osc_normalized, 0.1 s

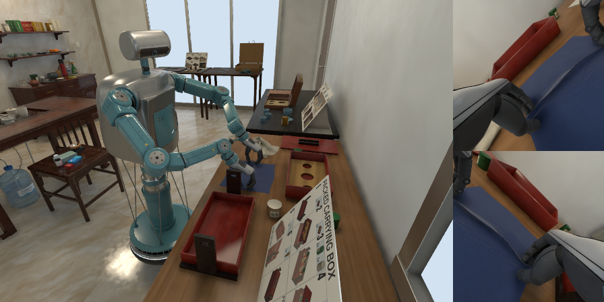R 595 -147 15, 0 1 -100, 100 -3 0, 17, tips 15 28 125, 21 59 126, 4 62 126. L 598 68 15, 0 0 -100, -100 3 0, 21, tips 15 -26 125, 21 -63 125, 4 -62 125. Base. Camera 755 -1020 664, -24 85 -47, 97 26 -3

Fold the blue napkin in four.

[0.000, 0.000, 0.000, 0.000, 0.000, 0.000, 0.88, -0.004, 0.012, 0.005, 0.000, -0.012, 0.000, 0.000, -0.014, 0.001, 0.003, -0.001, 0.001, 0.000, 0.000, 0.000, 0.75, 0.004, -0.014, -0.005, 0.000, 0.007, 0.000, 0.000, 0.008, 0.000, 0.000, 0.000, 0.000]
